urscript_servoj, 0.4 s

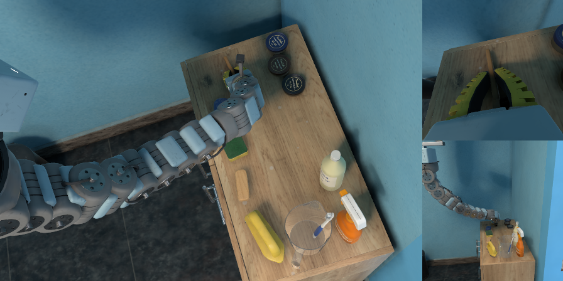R joints -10 15 -8 7 42 -22 88, 602 458 17, -9 77 -63, 99 11 0, 9. Torso joints 367. Base. Camera 548 -364 1375, -5 41 -91, 95 -26 -17
servoj([-0.1777, 0.2567, -0.1368, 0.1172, 0.7403, -0.3773, 1.5291])
rq_move(230)
set_torso([0.367])
set_base([0.000, 0.000, 0.0000])

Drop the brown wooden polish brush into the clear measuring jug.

servoj([-0.1966, 0.1993, -0.1272, 0.2329, 0.6451, -0.4446, 1.6672])
rq_move(233)
set_base([0.000, 0.000, 0.0001])
